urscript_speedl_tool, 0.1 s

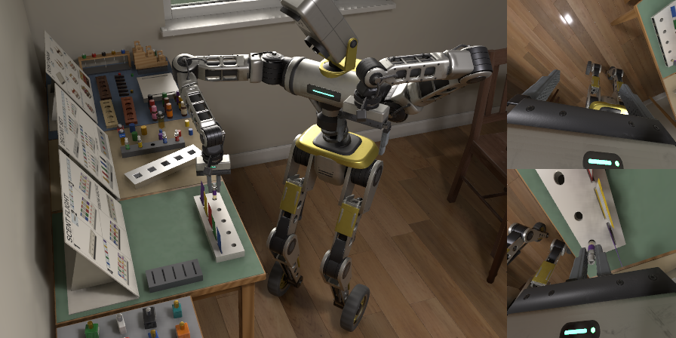R -126 1146 1430, 0 100 0, -99 0 -10, 16. L 293 824 1227, 0 100 0, -85 0 53, 110. Base. Camera 2015, 0 60 80, 100 0 0

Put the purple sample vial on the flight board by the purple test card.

speedl(in_tool([-0.006, -0.004, 0.020, 0.00, 0.00, 0.00]), a=5) # right
rq_move(255) # right
speedl(in_tool([0.000, 0.000, 0.000, 0.00, 0.00, 0.00]), a=5) # left
rq_move(0) # left
set_base([0.000, 0.000, 0.00])
